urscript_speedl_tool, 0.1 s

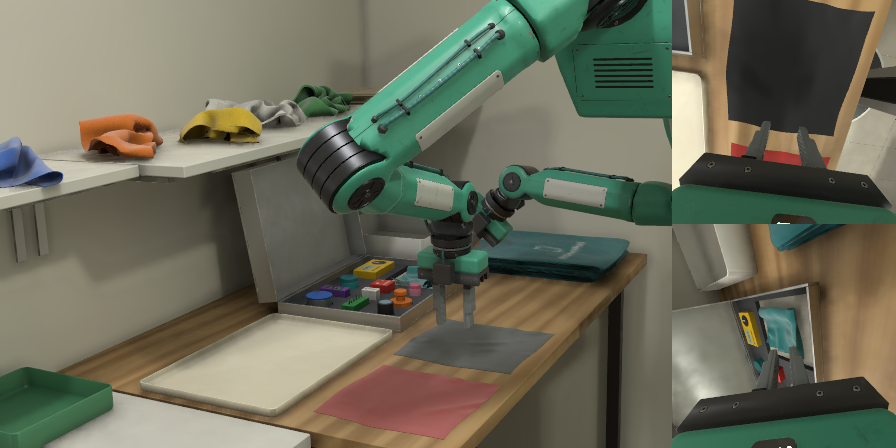R 236 496 1968, -61 72 32, 64 69 -34, 16. L 182 511 1542, 3 100 7, 85 1 -53, 40. Base. Camera 585, -1 21 98, 100 4 0

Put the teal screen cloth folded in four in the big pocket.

speedl(in_tool([-0.004, -0.006, 0.008, -0.20, -0.17, -0.40]), a=5) # right
rq_move(217) # right
speedl(in_tool([0.000, 0.000, 0.000, 0.00, 0.00, 0.00]), a=5) # left
rq_move(162) # left
set_base([0.000, 0.000, 0.00])
